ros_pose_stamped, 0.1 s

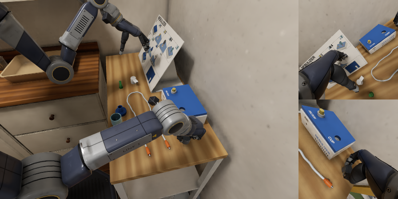R 597 -120 46, 0 0 -100, 97 25 0, 21, tips 16 28 124, 24 62 124, 6 67 125, -10 42 56, -22 42 51. L 524 267 222, 0 0 -100, -98 17 0, 96, tips 15 12 123, 21 -106 124, 4 -106 125, -13 -107 122, -28 -104 102. Base. Camera 369 -379 549, 24 68 -69, 94 -34 -2
right_pose: {position: {x: 0.5973, y: -0.1202, z: 0.0461}, orientation: {x: -0.611, y: -0.792, z: 0.001, w: 0.001}}
right_gripper: {position: 0.0214}
right_thumb: {thumb_x: 0.0157, thumb_y: 0.0281, thumb_z: 0.1238}
right_index: {index_x: 0.0240, index_y: 0.0622, index_z: 0.1244}
right_middle: {middle_x: 0.0056, middle_y: 0.0667, middle_z: 0.1253}
right_ring: {ring_x: -0.0104, ring_y: 0.0421, ring_z: 0.0561}
right_little: {little_x: -0.0219, little_y: 0.0416, little_z: 0.0513}
left_pose: {position: {x: 0.5244, y: 0.2666, z: 0.2224}, orientation: {x: -0.643, y: 0.766, z: 0.002, w: 0.001}}
left_gripper: {position: 0.0960}
left_thumb: {thumb_x: 0.0150, thumb_y: 0.0120, thumb_z: 0.1231}
left_index: {index_x: 0.0211, index_y: -0.1057, index_z: 0.1242}
left_middle: {middle_x: 0.0040, middle_y: -0.1062, middle_z: 0.1253}
left_ring: {ring_x: -0.0126, ring_y: -0.1069, ring_z: 0.1215}
left_little: {little_x: -0.0282, little_y: -0.1044, little_z: 0.1022}
base: {forward: 0.0000, left: 0.0000, turn_left: 0.000}

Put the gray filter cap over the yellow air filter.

right_pose: {position: {x: 0.6037, y: -0.0977, z: 0.0871}, orientation: {x: -0.610, y: -0.792, z: 0.001, w: 0.001}}
right_gripper: {position: 0.0064}
right_thumb: {thumb_x: 0.0180, thumb_y: 0.0559, thumb_z: 0.1132}
right_index: {index_x: 0.0217, index_y: 0.0505, index_z: 0.1205}
right_middle: {middle_x: 0.0055, middle_y: 0.0510, middle_z: 0.1188}
right_ring: {ring_x: -0.0106, ring_y: 0.0423, ring_z: 0.0560}
right_little: {little_x: -0.0214, little_y: 0.0417, little_z: 0.0512}
left_pose: {position: {x: 0.5243, y: 0.2666, z: 0.2224}, orientation: {x: -0.643, y: 0.766, z: 0.002, w: 0.001}}
base: {forward: 0.0000, left: -0.0002, turn_left: 0.000}
